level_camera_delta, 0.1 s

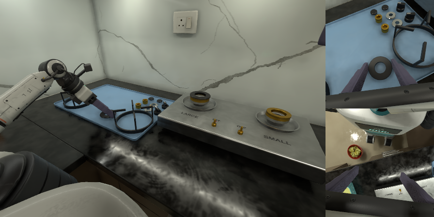R 173 0 69, 0 100 0, -59 0 81, 128. L -247 331 578, 43 82 38, 66 0 -75, 71. Base. Head 54 29. Camera 353, 0 48 88, 100 0 0

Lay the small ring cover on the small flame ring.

L502467499500500500490 B500500500 E499500
